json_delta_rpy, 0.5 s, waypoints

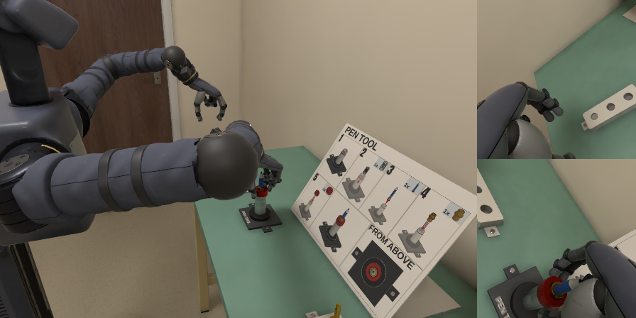R 557 -28 94, 0 -1 -100, 87 49 0, 42, tips 15 18 125, 24 75 126, 6 76 125, -10 41 66, -22 40 59. L 490 284 217, 0 0 -100, -100 1 0, 50, tips 15 -14 124, 24 -79 126, 6 -79 125, -10 -40 66, -21 -39 59. Base. Camera 252 -759 564, 28 86 -43, 95 -31 1

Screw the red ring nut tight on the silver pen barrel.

{"right": {"position": {"x": 0.8, "y": 1.1, "z": 0.0}, "rotation": {"roll": 0.3, "pitch": 0.3, "yaw": 41.8}, "thumb": {"thumb_x": -0.1, "thumb_y": 0.2, "thumb_z": 0.0}, "index": {"index_x": 0.0, "index_y": 0.1, "index_z": 0.0}, "middle": {"middle_x": 0.2, "middle_y": -0.7, "middle_z": -0.1}, "ring": {"ring_x": -0.1, "ring_y": -0.2, "ring_z": -0.5}, "little": {"little_x": 1.0, "little_y": -1.0, "little_z": 1.0}}, "left": {"position": {"x": -0.1, "y": 0.6, "z": -0.4}, "thumb": {"thumb_x": 0.1, "thumb_y": 0.1, "thumb_z": -0.7}, "index": {"index_x": 0.0, "index_y": -0.2, "index_z": 0.0}, "middle": {"middle_x": -0.1, "middle_y": -0.1, "middle_z": 0.6}, "ring": {"ring_x": -0.1, "ring_y": 0.1, "ring_z": -0.5}, "little": {"little_x": 0.3, "little_y": 0.0, "little_z": 0.1}}}
